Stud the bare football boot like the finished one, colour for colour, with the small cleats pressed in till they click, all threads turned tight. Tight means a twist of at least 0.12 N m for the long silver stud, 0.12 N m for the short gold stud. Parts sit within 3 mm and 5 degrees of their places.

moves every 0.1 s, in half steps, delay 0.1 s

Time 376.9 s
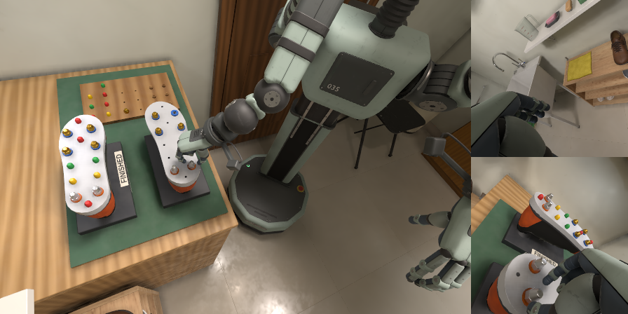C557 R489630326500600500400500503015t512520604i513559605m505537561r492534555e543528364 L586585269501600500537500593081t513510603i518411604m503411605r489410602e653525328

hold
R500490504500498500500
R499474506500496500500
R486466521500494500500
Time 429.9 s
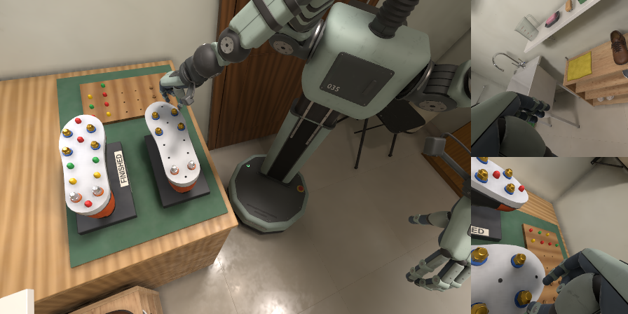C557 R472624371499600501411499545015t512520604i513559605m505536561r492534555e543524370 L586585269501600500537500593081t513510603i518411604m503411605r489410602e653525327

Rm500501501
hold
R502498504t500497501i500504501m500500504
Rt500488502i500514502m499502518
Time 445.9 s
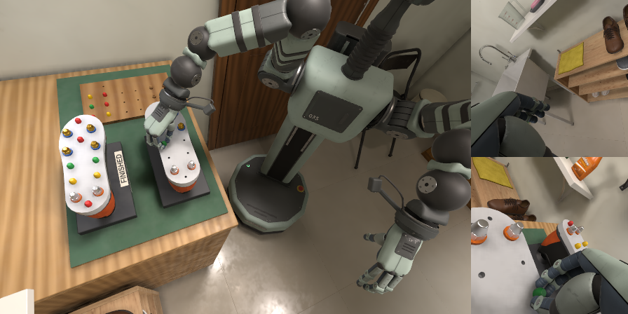C557 R468634341499600500434500425007t512527604i520547605m505547605r492535549e542553374 L586618269501600500537500593081t513510603i518411604m503411605r489410602e653558328

Rt500499500i500501500m500501500
hold
Rt500499500i500501500m500501500
Ri500502500m500502500
R502500502t500497500i500504500m500503500
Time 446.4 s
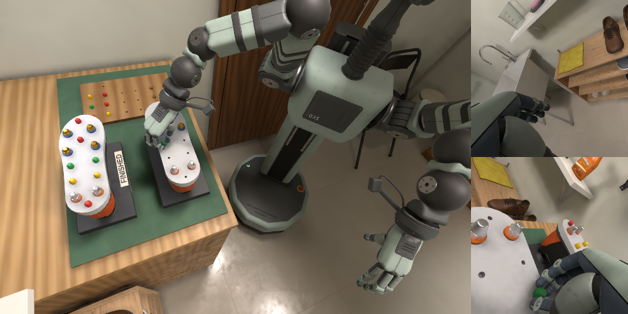C557 R468634341499600500434500425010t512526604i520549605m505548605r492535549e542553374 L586618269501600500537500593081t513510603i518411604m503411605r489410602e653558328

Rt501492500i500508500m500509500r500500502
R502496502t501491500r500499504
R502490502t501492500i500505500r500499504
R500482502t500497500r500499504
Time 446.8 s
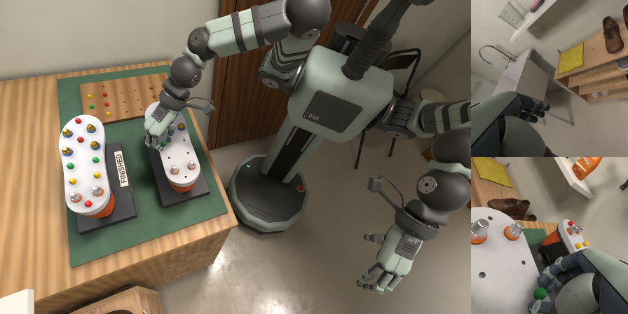C557 R468634341499600500434500425024t513519604i520556605m505556605r492534552e542553375 L586618269501600500537500593081t513510603i518411604m503411605r489410602e653558328

R500480502t500502500
R502486502t500504500
hold
R500498502
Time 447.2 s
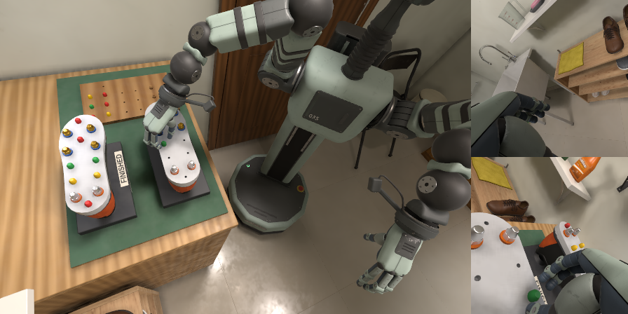C557 R469630341499600500434500425024t513520604i520557605m505558605r492533555e543552376 L586618269501600500537500593081t513510603i518411604m503411605r489410602e653558328

hold
R500496502
R500480504500502500500
R497464508
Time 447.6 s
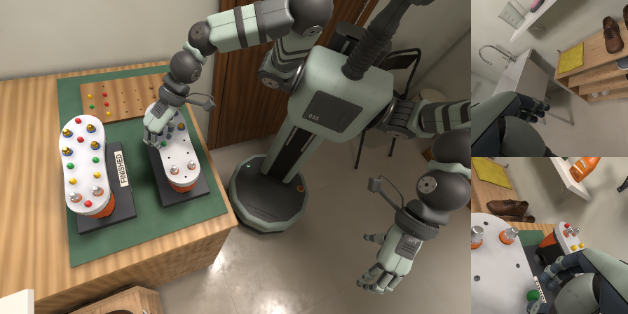C557 R468629341499600500433500426024t513521604i520557605m505558605r492533555e544552376 L586618269501600500537500593081t513510603i518411604m503411605r489410602e653558328

R478464528500504500500
R456474552500506500500
R437486567500508500500
R430496576500508500500
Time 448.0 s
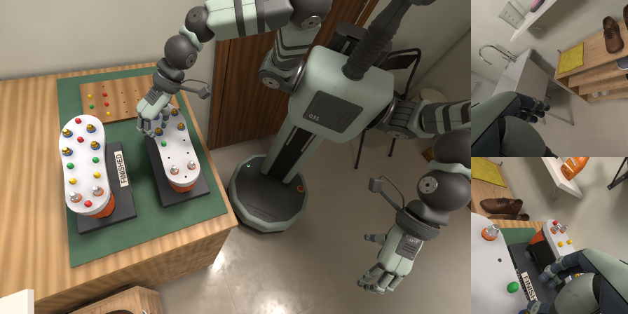C557 R461623349499600500431500428024t513521604i520557605m505558605r492533555e538550382 L586618269500600500537500593081t513510603i518411604m503411605r489410602e653558328

R428500580500508500500
R428500580500510500500
R428500580500510500500
R428504578500508500500e435516534
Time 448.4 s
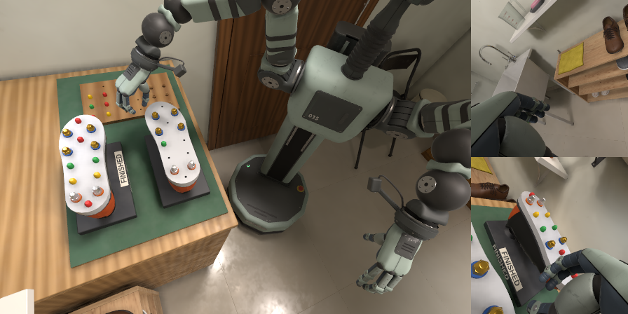C557 R443623369500600501425500434024t513521604i520557605m505558605r492533555e524550391 L586618269501600500537500593081t513510603i518411604m503411605r489410602e653558328

R432520576500508502500
R436538572500510502500
R441554565500510500500
R447566559500510500500
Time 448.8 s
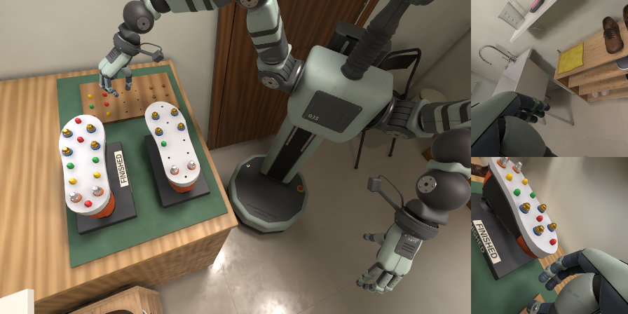C557 R430629383500600501422500438024t513521604i520557605m505558605r492533555e509556398 L586618269501600500537500593081t513510603i518411604m503411605r489410602e653558328

R447568559500510502500
R447566561500508502500
R443560565500508500500
R439554567500510500500
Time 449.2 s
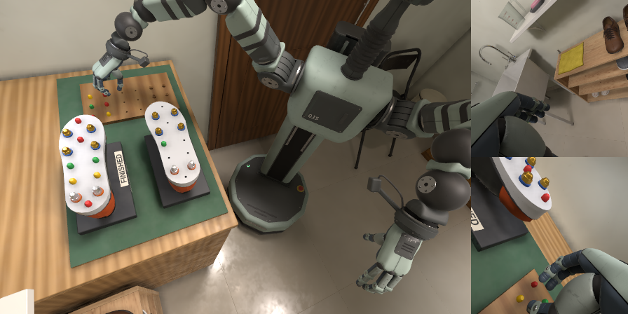C557 R417645396500600501418500443024t513521604i520557605m505558605r492533555e495567406 L586618269501600500537500593081t513510603i518411604m503411605r489410602e653558328

R439550567500510502500
R441550567500510502500
R451546556500508502500
R461542543500506502500
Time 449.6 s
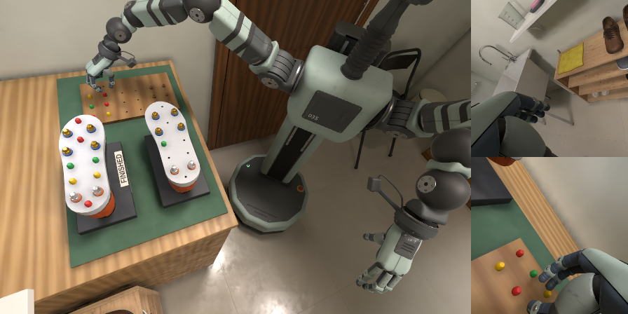C557 R403656411500600501414500450024t513521604i520557605m505558605r492533555e484581417 L586618269501600500537500593081t513510603i518411604m503411605r489410602e653558328

R478536528500506500500
R491530515
R498522504
R502514500
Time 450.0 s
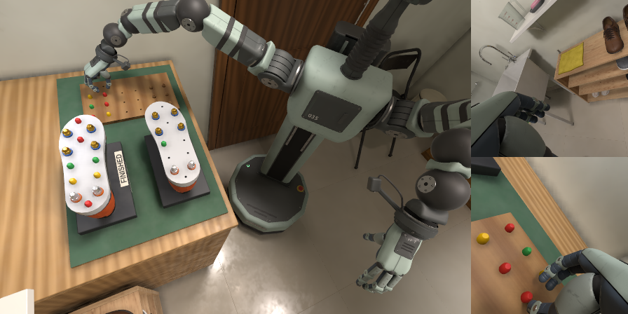C557 R398665416500600501412500452024t513521604i520557605m505558605r492533555e481588420 L586618269501600500537500593081t513510603i518411604m503411605r489410602e653558327

R502506502
hold
hold
hold
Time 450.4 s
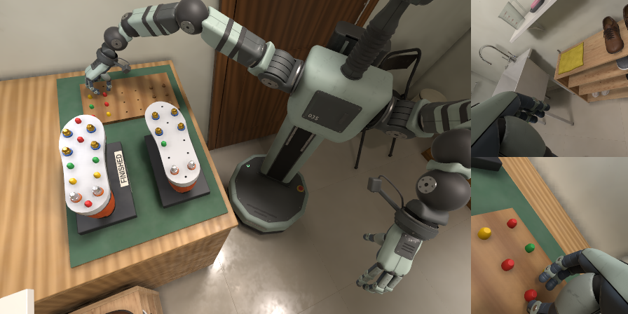C557 R398666416500600501412500452024t513521604i520557605m505558605r492533555e481589420 L586618269501600500537500593081t513510603i518411604m503411605r489410602e653558327

hold
hold
R504496500
R506496498
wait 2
R502498502
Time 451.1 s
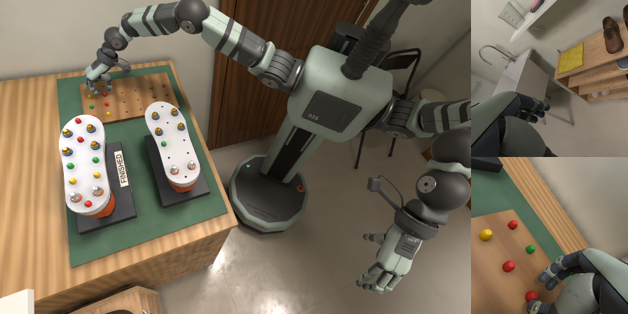C557 R399666416500600501412500452024t513521604i520557605m505558605r492533555e481588420 L586618269501600500537500593081t513510603i518411604m503411605r489410602e653558327

hold
R502502502
R502510504
R500514504
R500514502
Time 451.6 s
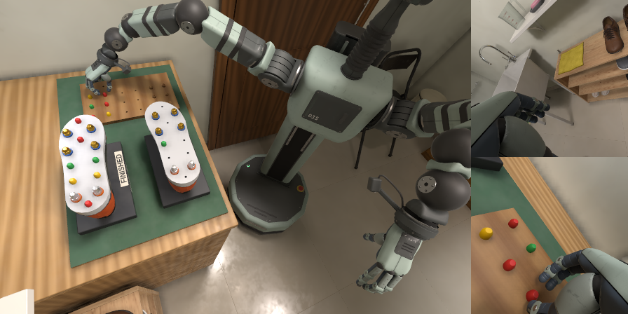C557 R398668416500600501412500452024t513521604i520557605m505558605r492533555e480590420 L586618269501600500537500593081t513510603i518411604m503411605r489410602e653558328

R502510502
R504506502
R504502502
hold
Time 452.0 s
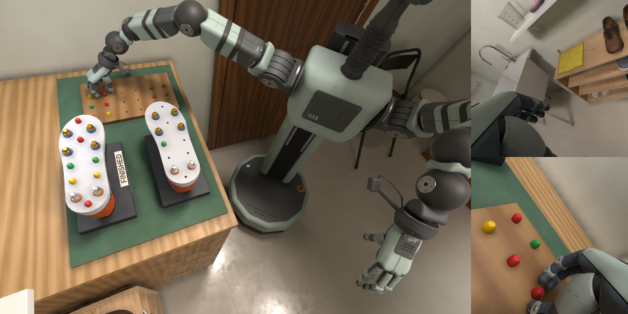C557 R398670416500600501412500452024t513521604i520557605m505558605r492533555e480591420 L586618269501600500537500593081t513510603i518411604m503411605r489410602e653558327

R502498500
Rt500503500i500497500m501497500
Rt500504500i500496500m501495500
Rt500504500i500496500
Rt500504500i500495500m500495500
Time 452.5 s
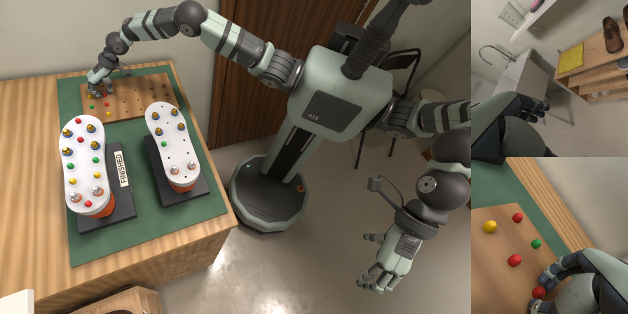C557 R398670416500600501412500452016t513525604i520553605m506553605r492533555e480591420 L586618269501600500537500593081t513510603i518411604m503411605r489410602e653558327

Rt500504500i500495500m500495500
Ri500495500m500495500
Rt500504500i500495500m500495500
Rt500499500i500499500m500494500
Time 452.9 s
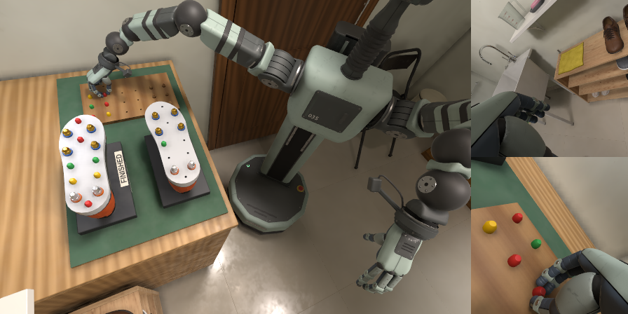C557 R398670416500600501412500452009t513527605i520549606m506549606r492533555e480591420 L586618269501600500537500593081t513510603i518411604m503411605r489410602e653558327

Rt500501500i500499500m500498500
Rt500506499i499497499m499498499
Rt500508498r500500498
hold
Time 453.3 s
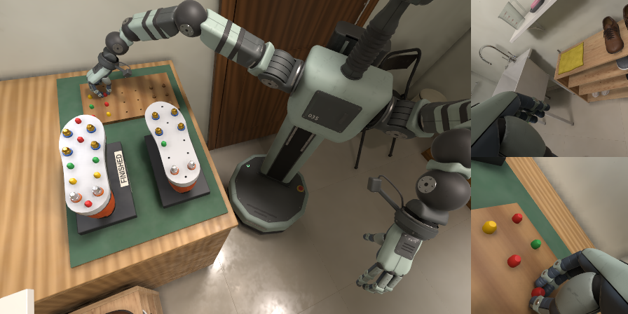C557 R398670416500600501412500452008t513527605i520548606m505547606r492533554e480591420 L586618269501600500537500593081t513510603i518411604m503411605r489410602e653558327

Ri500496499m500497499r500500497
Rt500505499
Rr500501498
hold
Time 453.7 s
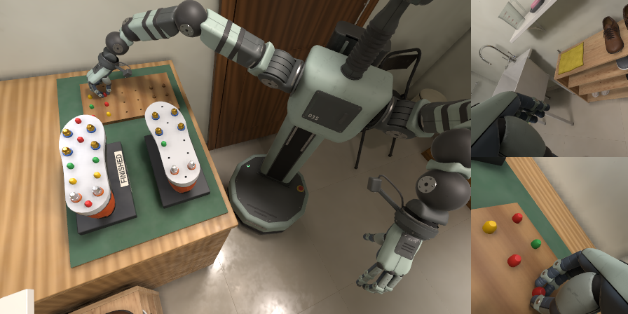C557 R398670416500600501412500452007t513527605i521548606m505547606r492534552e480591420 L586618269501600500537500593081t513510603i518411604m503411605r489410602e653558328

hold
hold
Rt501506498i499497499r500500499e503496512
Re506494522
Rt501507498e506496524
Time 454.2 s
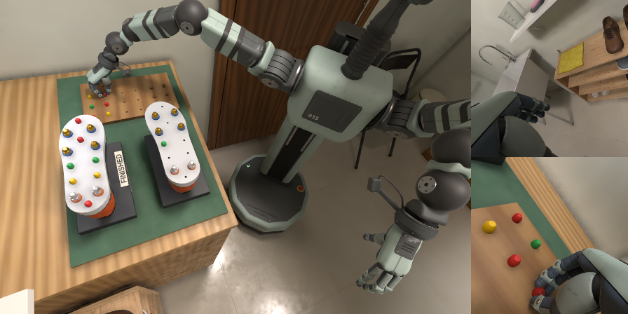C557 R398670416500600501412500452007t513527605i521548606m505547606r492534551e481590423 L586618269501600500537500593081t513510603i518411604m503411605r489410602e653558327

R504496502
R504490502
R502480500m500497498
R504468500
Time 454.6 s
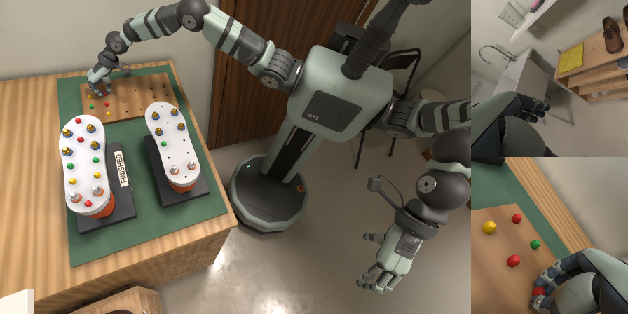C557 R398668416500600501412500452007t513528605i521548606m505547606r492534550e481588424 L586618269501600500537500593081t513510603i518411604m503411605r489410602e653558327

R508458497r500501499e507478485
R519452486e511466467
R530446469e518454450
R548444450e531440441
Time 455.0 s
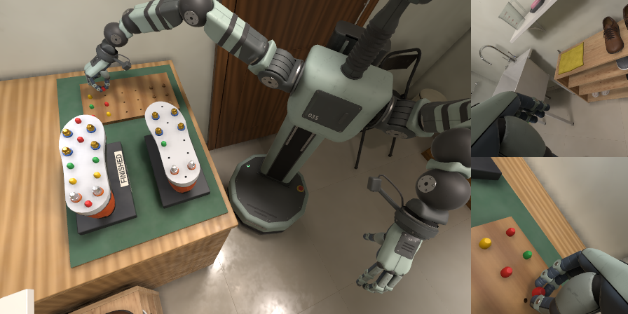C557 R402659413500600501412500452007t513528605i521548606m505547605r492535549e485580418 L586618269501600500537500593081t513510603i518411604m503411605r489410602e653558327

R561444437
R567444432
R567444432
R563440435
